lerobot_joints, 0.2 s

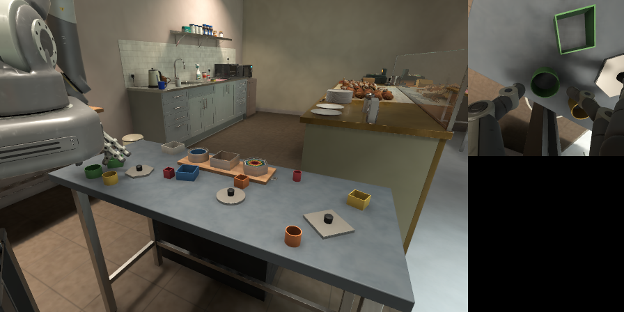R joints -64 43 9 119 -24 22 119, 195 431 915, 0 0 -100, 81 -59 0, 72, tips 0 -48 176, 30 124 157, 0 47 178, -30 125 157. Torso joints 906. Base. Camera 77 -549 1271, 59 71 -38, 77 -64 0
{"j1.pos": -64.5, "j2.pos": 42.6, "j3.pos": 9.0, "j4.pos": 119.3, "j5.pos": -24.1, "j6.pos": 22.4, "j7.pos": 119.2, "grip.pos": 47, "thumb_x.pos": 0.0, "thumb_y.pos": -48.3, "thumb_z.pos": 175.9, "index_x.pos": 30.3, "index_y.pos": 124.4, "index_z.pos": 157.3, "middle_x.pos": 0.0, "middle_y.pos": 46.7, "middle_z.pos": 177.8, "ring_x.pos": -30.3, "ring_y.pos": 124.5, "ring_z.pos": 156.8, "t1.pos": 906.4, "forward.pos": 0.0, "left.pos": 0.0, "turn_left.pos": 0.0}

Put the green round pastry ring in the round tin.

{"j1.pos": -64.7, "j2.pos": 43.2, "j3.pos": 8.8, "j4.pos": 119.0, "j5.pos": -24.0, "j6.pos": 21.9, "j7.pos": 119.3, "grip.pos": 45, "thumb_x.pos": 0.0, "thumb_y.pos": -45.3, "thumb_z.pos": 175.9, "index_x.pos": 30.3, "index_y.pos": 124.0, "index_z.pos": 157.9, "middle_x.pos": 0.0, "middle_y.pos": 43.7, "middle_z.pos": 177.8, "ring_x.pos": -30.3, "ring_y.pos": 124.0, "ring_z.pos": 157.4, "t1.pos": 906.4, "forward.pos": 0.2, "left.pos": 0.0, "turn_left.pos": 0.0}
